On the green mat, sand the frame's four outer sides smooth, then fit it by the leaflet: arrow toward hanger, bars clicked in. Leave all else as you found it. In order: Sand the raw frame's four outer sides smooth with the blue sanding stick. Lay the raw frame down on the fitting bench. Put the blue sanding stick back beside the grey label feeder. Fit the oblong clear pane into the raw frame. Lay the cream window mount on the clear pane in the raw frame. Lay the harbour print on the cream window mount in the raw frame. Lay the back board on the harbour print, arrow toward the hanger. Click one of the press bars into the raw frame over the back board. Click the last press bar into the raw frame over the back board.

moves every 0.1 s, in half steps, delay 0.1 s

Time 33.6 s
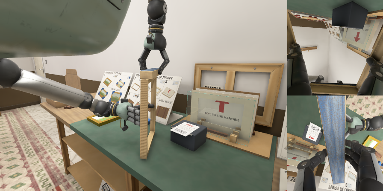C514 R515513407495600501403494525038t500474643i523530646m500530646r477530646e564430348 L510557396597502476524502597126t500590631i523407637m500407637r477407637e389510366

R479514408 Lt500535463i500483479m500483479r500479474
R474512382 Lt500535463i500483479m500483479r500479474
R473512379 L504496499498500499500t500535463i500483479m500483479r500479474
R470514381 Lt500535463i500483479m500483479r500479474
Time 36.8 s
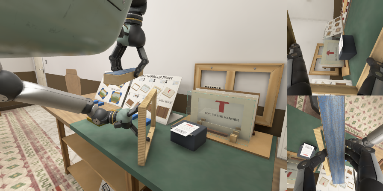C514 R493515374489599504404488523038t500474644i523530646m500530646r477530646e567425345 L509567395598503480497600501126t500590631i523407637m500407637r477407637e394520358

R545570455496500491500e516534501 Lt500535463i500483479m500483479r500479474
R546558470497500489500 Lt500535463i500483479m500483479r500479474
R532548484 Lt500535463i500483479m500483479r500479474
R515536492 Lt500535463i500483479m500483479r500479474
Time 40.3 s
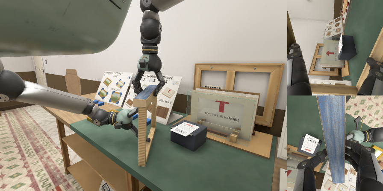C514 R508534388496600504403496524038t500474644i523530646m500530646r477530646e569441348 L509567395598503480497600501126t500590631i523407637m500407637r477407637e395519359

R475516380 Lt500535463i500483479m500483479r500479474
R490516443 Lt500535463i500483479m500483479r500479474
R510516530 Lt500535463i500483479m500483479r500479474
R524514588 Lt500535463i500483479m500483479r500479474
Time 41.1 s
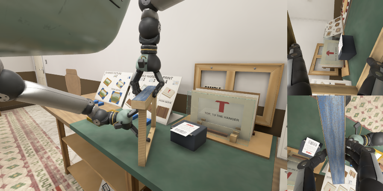C514 R508534390496600501403496523038t500474644i523530646m500530646r477530646e568443349 L509567395598503480497600501126t500590631i523407637m500407637r477407637e396519359

R532514611 Lt500535463i500483479m500483479r500479474
R532512611 Lt500535463i500483479m500483479r500479474
R531512609 Lt500535463i500483479m500483479r500479474
R516512546 Lt500535463i500483479m500483479r500479474
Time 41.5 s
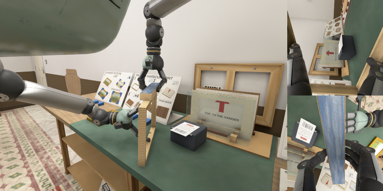C514 R514533413496600501403496523038t500474644i523530646m500530646r477530646e557444354 L509567395598503480497600501126t500590631i523407637m500407637r477407637e396519359

R493512458 Lt500535463i500483479m500483479r500479474
R481514401 Lt500535463i500483479m500483479r500479474
R475512378 Lt500535463i500483479m500483479r500479474
R474514376 Lt500535463i500483479m500483479r500479474
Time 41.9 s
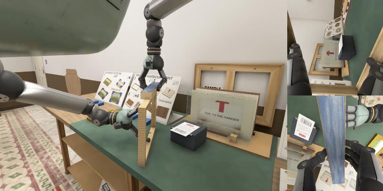C514 R514533412496600502403496524038t500474644i523530646m500530646r477530646e560444353 L509567395598503480497600501126t500590631i523407637m500407637r477407637e395520358

R473514379 Lt500535463i500483479m500483479r500479474
R472514381 Lt500535463i500483479m500483479r500479474
R470516381 Lt500535463i500483479m500483479r500479474
R473516378 Lt500535463i500483479m500483479r500479474
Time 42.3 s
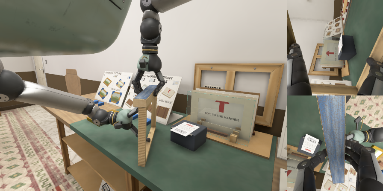C514 R508534388497600503403496524038t500474644i523530646m500530646r477530646e570446348 L509567395598503480497600501126t500590631i523407637m500407637r477407637e395519359

R477514381 Lt500535463i500483479m500483479r500479474
R490516443 Lt500535463i500483479m500483479r500479474
R509516532 Lt500535463i500483479m500483479r500479474
R524516590 Lt500535463i500483479m500483479r500479474
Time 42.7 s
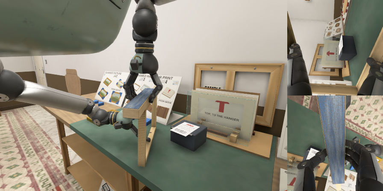C514 R504534369497600504403496523038t500474644i523530646m500530646r477530646e573448346 L509567395598503480498600501126t500590631i523407637m500407637r477407637e396519359

R530514613 Lt500535463i500483479m500483479r500479474
R531512613 Lt500535463i500483479m500483479r500479474
R531512613 Lt500535463i500483479m500483479r500479474
R532512611 Lt500535463i500483479m500483479r500479474
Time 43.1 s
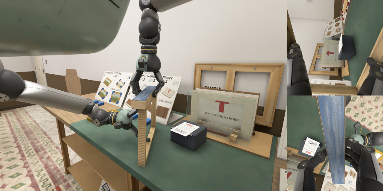C514 R508534390496600501403496523038t500474644i523530646m500530646r477530646e569448349 L509567395598503480497600501126t500590631i523407637m500407637r477407637e396519359

R531512609 Lt500535463i500483479m500483479r500479474
R530514611 Lt500535463i500483479m500483479r500479474
R531514609 Lt500535463i500483479m500483479r500479474
R516512546 Lt500535463i500483479m500483479r500479474
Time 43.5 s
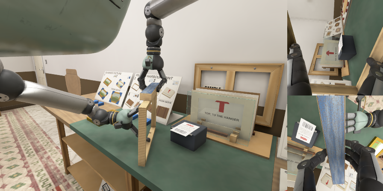C514 R514533413496600501403496523038t500474644i523530646m500530646r477530646e558447354 L509567395598503480497600500126t500590631i523407637m500407637r477407637e396519359

R493512458 Lt500535463i500483479m500483479r500479474
R479514400 Lt500535463i500483479m500483479r500479474
R475514378 Lt500535463i500483479m500483479r500479474
R474514376 Lt500535463i500483479m500483479r500479474
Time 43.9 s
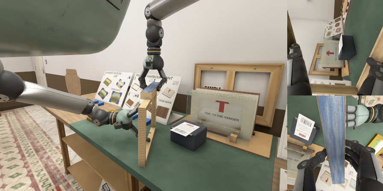C514 R514533412496600502403496524038t500474644i523530646m500530646r477530646e561448353 L509567395598503480497600501126t500590631i523407637m500407637r477407637e395520358

R473514379 Lt500535463i500483479m500483479r500479474
R472514381 Lt500535463i500483479m500483479r500479474
R473516379 Lt500535463i500483479m500483479r500479474
R473516378 Lt500535463i500483479m500483479r500479474
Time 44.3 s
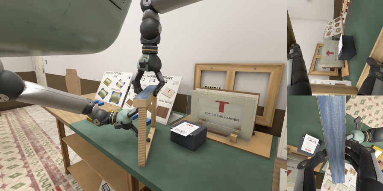C514 R508534388497600503403496524038t500474644i523530646m500530646r477530646e571450348 L509567395598503480497600501126t500590631i523407637m500407637r477407637e395519359

R475514380 Lt500535463i500483479m500483479r500479474
R485490425 Lt500535463i500483479m500483479r500479474
R498458485496500501500 Lt500535463i500483479m500483479r500479474
R489430532499500504500 Lt500535463i500483479m500483479r500479474
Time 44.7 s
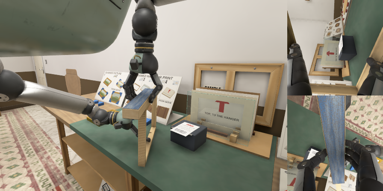C514 R504533367497600503403496523038t500474644i523530646m500530646r477530646e574452346 L509567395598503479497600501126t500590631i523407637m500407637r477407637e395519359

R472424546502500507500 Lt500535463i500483479m500483479r500479474
R451430538503500511500 Lt500535463i500483479m500483479r500479474
R436436525502500513500 Lt500535463i500483479m500483479r500479474
R431450515502500513500 Lt500535463i500483479m500483479r500479474
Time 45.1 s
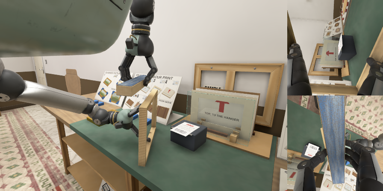C514 R498518375491600503403491524038t500474644i523530646m500530646r477530646e571443347 L510567395598504480497600501126t500590631i523407637m500407637r477407637e395519359

R432466513504500514500 Lt500535463i500483479m500483479r500479474
R452482509504500509500 Lt500535463i500483479m500483479r500479474
R480492503 Lt500535463i500483479m500483479r500479474
R499498498501500502500 Lt500535463i500483479m500483479r500479474
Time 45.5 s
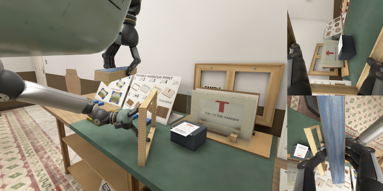C514 R484510379483598505404482523038t500474644i523530646m500530646r477530646e564441351 L509567395598504480497600501126t500590631i523407637m500407637r477407637e395519359

Lt500535463i500483479m500483479r500479474
Lt500535463i500483479m500483479r500479474
R509508490499500498500e506490495 Lt500535463i500483479m500483479r500479474
R523522480499498496500e512482489 L499502498t500535463i500483479m500483479r500479474
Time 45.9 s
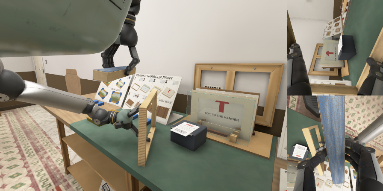C514 R484510379482598506405481523038t500474644i523530646m500530646r477530646e564441351 L509567395598504480496600501126t500590631i523407637m500407637r477407637e395519359

R537534467500498494500e522474481 Lt500535463i500483479m500483479r500479474
R548546458498498491500e523464478 Lt500535463i500483479m500483479r500479474
R555552454496500491500e519460476 Lt500535463i500483479m500483479r500479474
R557552456497500489500e520478481 Lt500535463i500483479m500483479r500479474
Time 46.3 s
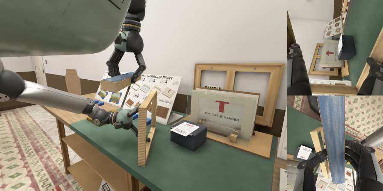C514 R491518373487599505404486522038t500474644i523530646m500530646r477530646e568435347 L509567395598503480497600501126t500590631i523407637m500407637r477407637e395519359

R553548468499498489500e518502489 Lt500535463i500483479m500483479r500479474
R548546479498500491500e514518494 Lt500535463i500483479m500483479r500479474
R535540487498500493500 Lt500535463i500483479m500483479r500479474
R517534492 Lt500535463i500483479m500483479r500479474
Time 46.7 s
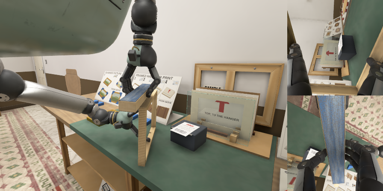C514 R503529366494600503403494522038t500474644i523530646m500530646r477530646e573434344 L509567395598503480497600501126t500589631i523407637m500407637r477407637e396519359

R503520497 Lt500535463i500483479m500483479r500479474
Lt500535463i500483479m500483479r500479474
Lt500535463i500483479m500483479r500479474
Lt500535463i500483479m500483479r500479474
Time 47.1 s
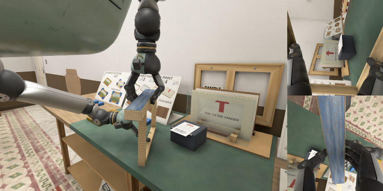C514 R505534366495600503403495522038t500474644i523530646m500530646r477530646e573436344 L509567395598503480497600501126t500589631i523407637m500407637r477407637e396519359

R502504499 Lt500535463i500483479m500483479r500479474
R508510529 Lt500535463i500483479m500483479r500479474
R518514574 Lt500535463i500483479m500483479r500479474
R525514605 Lt500535463i500483479m500483479r500479474
R528512617 Lt500535463i500483479m500483479r500479474
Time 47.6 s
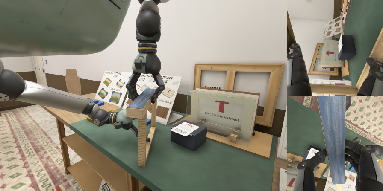C514 R506534372495600502402495522038t500474644i523530646m500530646r477530646e573437345 L509567395598503480497600501126t500590631i523407637m500407637r477407637e396519359

R529510615 Lt500535463i500483479m500483479r500479474
R529510615 Lt500535463i500483479m500483479r500479474
R528510612 Lt500535463i500483479m500483479r500479474
R526510610503500497500 Lt500535463i500483479m500483479r500479474
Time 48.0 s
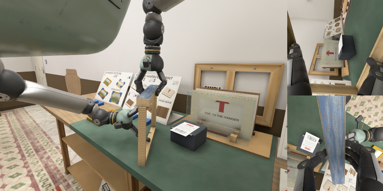C514 R512534396495600502403495522038t500474644i523530646m500530646r477530646e567438349 L509567395598503480497600501126t500589631i523407637m500407637r477407637e396519359

R526510610 Lt500535463i500483479m500483479r500479474
R527510608 Lt500535463i500483479m500483479r500479474
R514510546 Lt500535463i500483479m500483479r500479474
R491510458 Lt500535463i500483479m500483479r500479474
